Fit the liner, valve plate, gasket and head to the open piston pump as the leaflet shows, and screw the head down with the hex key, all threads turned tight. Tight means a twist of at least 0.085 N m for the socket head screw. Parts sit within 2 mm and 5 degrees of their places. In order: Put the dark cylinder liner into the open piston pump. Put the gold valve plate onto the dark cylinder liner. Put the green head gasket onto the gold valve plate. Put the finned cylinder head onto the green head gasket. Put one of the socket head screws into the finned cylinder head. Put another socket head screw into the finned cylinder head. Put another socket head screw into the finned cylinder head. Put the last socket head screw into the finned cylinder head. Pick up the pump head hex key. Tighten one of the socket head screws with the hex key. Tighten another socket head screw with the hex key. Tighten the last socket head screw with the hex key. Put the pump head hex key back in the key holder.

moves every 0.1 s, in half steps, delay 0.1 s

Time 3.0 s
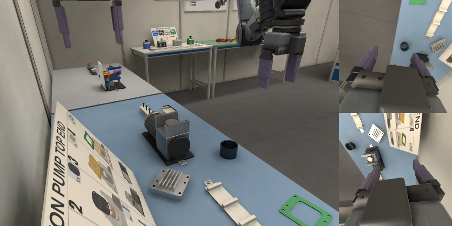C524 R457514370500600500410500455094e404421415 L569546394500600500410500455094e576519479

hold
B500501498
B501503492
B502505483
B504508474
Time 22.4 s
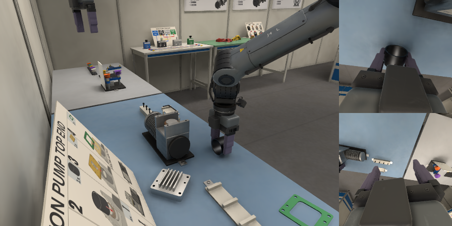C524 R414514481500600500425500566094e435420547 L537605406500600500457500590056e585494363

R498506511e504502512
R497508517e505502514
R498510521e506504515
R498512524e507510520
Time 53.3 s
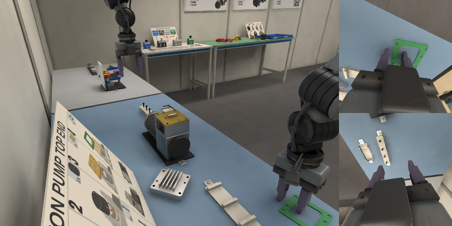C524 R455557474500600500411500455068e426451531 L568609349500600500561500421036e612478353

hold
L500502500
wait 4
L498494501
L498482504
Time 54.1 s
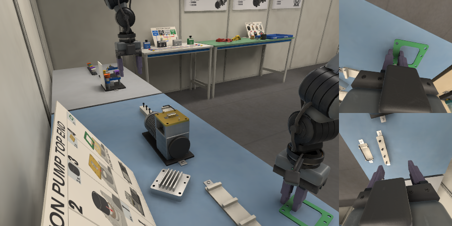C524 R454556474500600500411500455068e426451531 L568609349500600500561500421017e612478353

L490462510
L478446518500502500500
L460436534500504500500
L448436547500504500500
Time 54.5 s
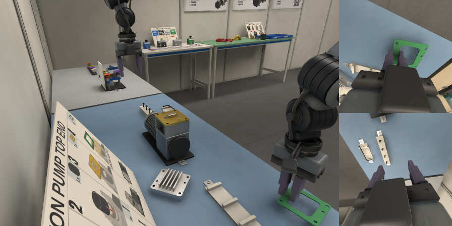C524 R455556474500600500411500455068e426451531 L566601352500600500561500420017e614474352

L439440556502504499500
L436444561502506499500
L432448563500506500500e445488493
L432452563499506498500
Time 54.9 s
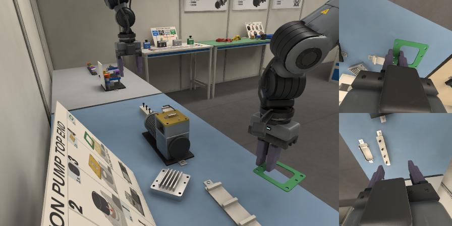C524 R454556474500600500411500455068e426451531 L553588363500600500558500418017e609470350

L430456563
L430458563502504499500
L429458566500506500500
L429460566500506500500
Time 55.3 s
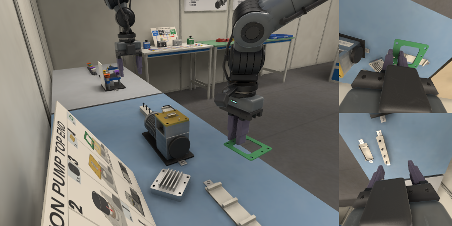C524 R454556474500600500411500455068e426451531 L538578377500600500555500416017e594469350

L427464567500506500500e413494516
L427466567500506500500
L426468568
R500500500 L427470570502504499500e410492535
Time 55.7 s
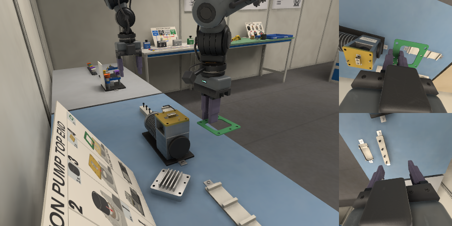C524 R454557474500600500411500455068e426451531 L522569392500600500551500414017e575468354

L425476571500506500500e403478543
L426482568500506500500e407480549
L432496563500506500500e421494552
L441508555
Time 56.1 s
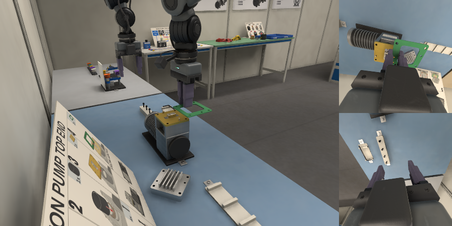C524 R454556474500600500411500455068e425451531 L505564407500600500547500412017e555465363

L458516540501502502500
L475516523501502502500
L489510508
hold
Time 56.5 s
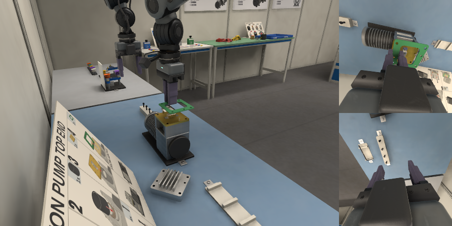C524 R454557474500600500411500455068e426451531 L495567416500600500545500411017e545468371

hold
hold
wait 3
L498502497
L492506496
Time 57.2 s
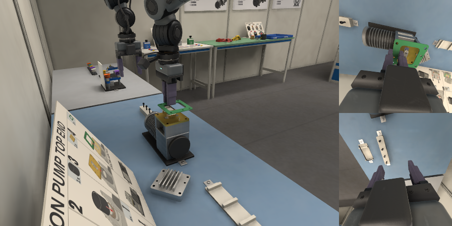C524 R454557474500600500411500455068e426451531 L495567417500600500545500411017e545468372

L489512495
L488516494499502498500
L492516496
L495514496
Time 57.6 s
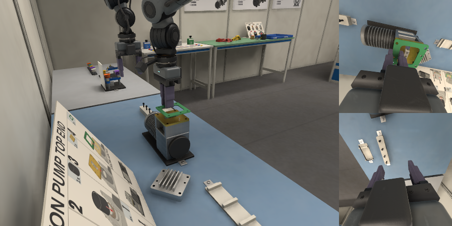C524 R455557474500600500411500455068e426451531 L493569415501600500545500410017e543469373

L498514497
L500514500
L501514502
L500512500
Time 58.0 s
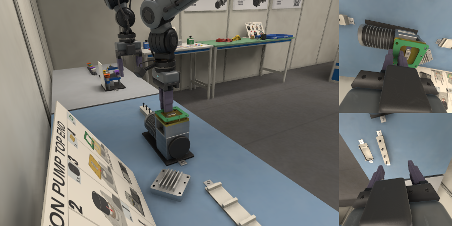C524 R454557474500600500411500455068e426451531 L492573415501600500544499410017e543471374

L500510500
L500506500
hold
hold
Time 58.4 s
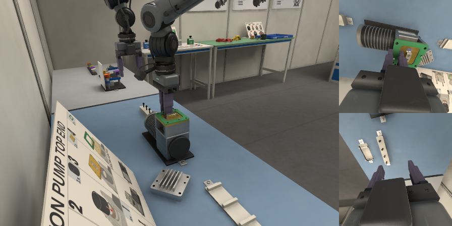C524 R454557474500600500411500455068e426451531 L492575415501600500544500410017e543472375

L500502500500500500510
hold
hold
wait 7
L502492499
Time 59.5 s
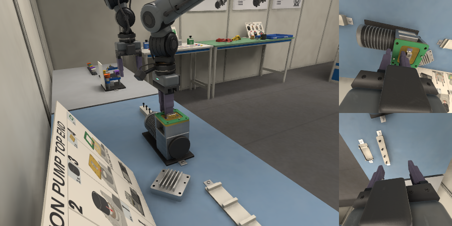C524 R454557474500600500411500455068e426451531 L492575415500600500544500410027e543472375

L500482497500498500500
L501464484500492500500
L501452467500484500537
L502456442500478500500
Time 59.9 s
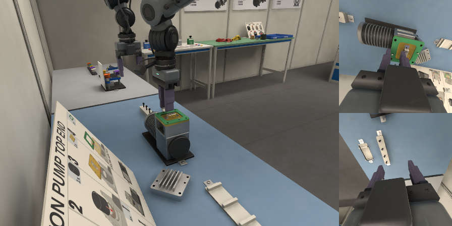C524 R454557474500600500411500455068e426451531 L493569413500600500548500412027e544469373

L504468420500472500500
L508488405500468500500
L508508398500468500500
L508526401500468500500
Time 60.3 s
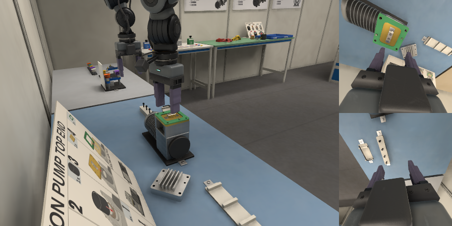C524 R454557474500600500411500455068e426451531 L494564395500600500566500425064e552465365

L505540405500468500500
L505556415500468500500
L505568425498466501500
L504578443498468501500
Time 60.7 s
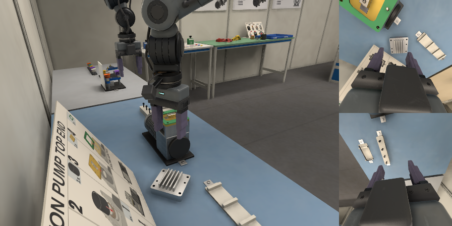C524 R454557474500600500411500455068e426451531 L495574374501600500583499444064e558469362

L504580460500472500500
L502564479500480500500
L500542490498486501500
L499522496
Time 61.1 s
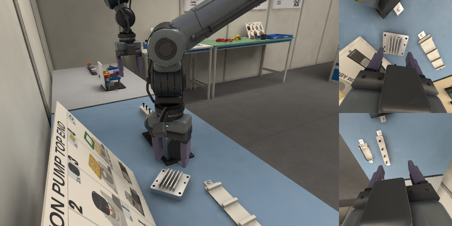C524 R455557474500600500411500455068e425451531 L496589367501600500592499460064e557479366

hold
hold
hold
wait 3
L498512501
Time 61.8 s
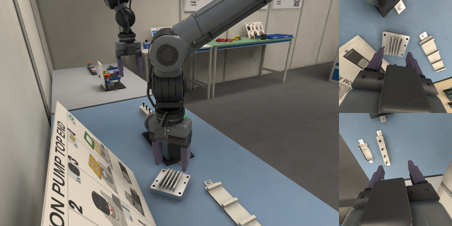C524 R454557474500600500411500455068e426451531 L496591366500600500592500462064e557480367

L497526500
L496540501
L494544499
L498540501
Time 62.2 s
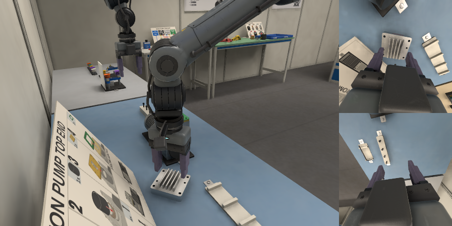C524 R455557474500600500411500455068e426451531 L495596366500600500592500462064e555483370

L498532501
L500522500
L499512498
hold
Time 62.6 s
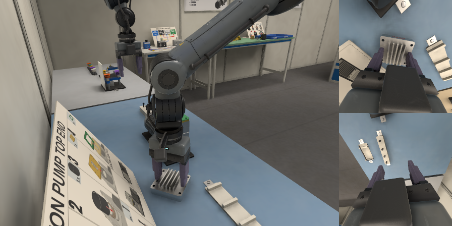C524 R454557474500600500411500455068e426451531 L495603366500600500592499462064e552488375

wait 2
L500500500
L500500500501498502460
L500500500501500502460
L502500499500500500460
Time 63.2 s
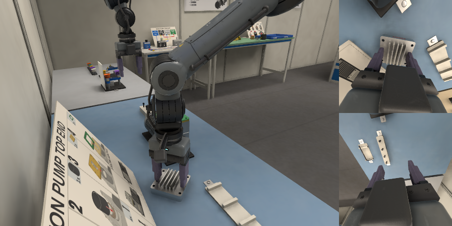C524 R454557474500600500411500455068e426451531 L495604366500600500593500462064e552488376

L498500501500500500460
L498500501500500500460
L500500503500500500490
L500500503500500500490
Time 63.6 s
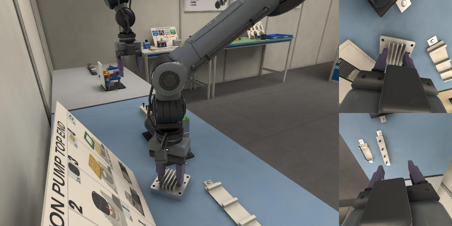C524 R455557474500600500411500455068e426451531 L495604366500600500593500462044e552488375

L500500500500500500490
L500500500
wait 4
L500492500
L500480500
L499456498
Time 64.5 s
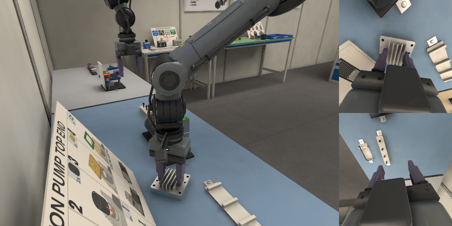C524 R454557474500600500411500455068e426451531 L495604367500600500593500462044e553488375

L498432497e514456461
L498414497e516444457
L499404498
L502398499
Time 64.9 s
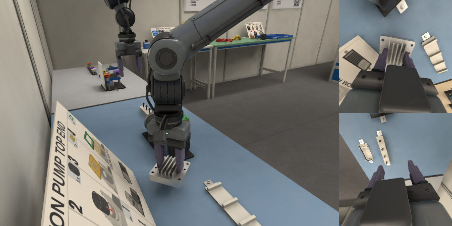C524 R454556474500600500411500455068e426451531 L495590366500600500593500462044e556479367

L500396500
L500400507502506499500
L501408519502514499500
L503422542500524500500
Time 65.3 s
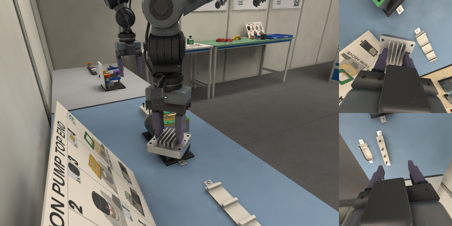C524 R455557474500600500411500455068e426451531 L495568367500600500592500460044e561467360

L506440563500532500500e491452494
L508462583500538500500e480454502
L509478595502542499500e475476510
L511496601502542499500e470494517
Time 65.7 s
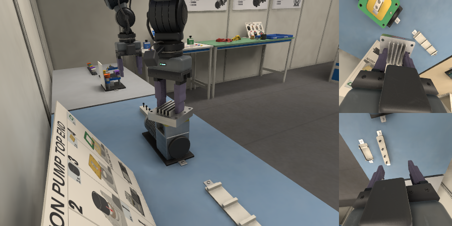C524 R455557474500600500411500455068e426451531 L496555377499600500583500444044e560457358

L510508599500542500500
L510522589500540500500
L507530574502536499500
L505528551502526499500
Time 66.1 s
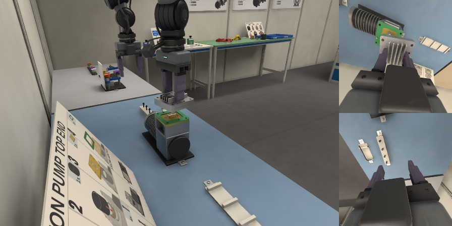C524 R455557474500600500411500455068e426451531 L498556401500600500558500418044e553458363

L501520529500518500500
L501512512
hold
hold
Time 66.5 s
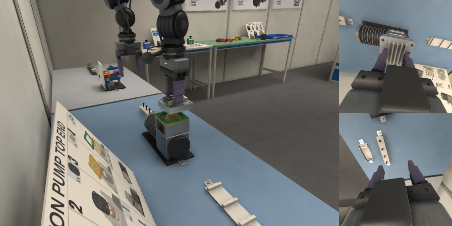C524 R455557474500600500411500455068e426451531 L499562409500600500545500411044e549462366

hold
hold
L500498500
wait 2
L496500498
L492504496
L488508494
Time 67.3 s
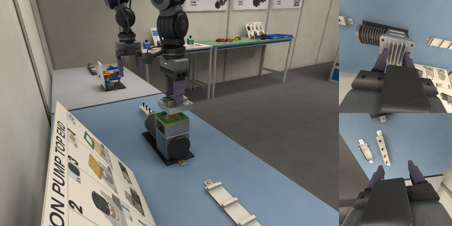C524 R455557474500600500411500455068e426451531 L499562409500600500545500411044e549462366

L487512492498502501500
L489514495
L493514497
L497512500
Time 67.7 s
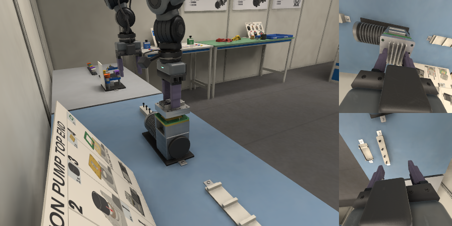C524 R455557474500600500411500455068e426451531 L496565407500600499544500410044e548463367

L499510498
L502510499
L502508499
L500506500
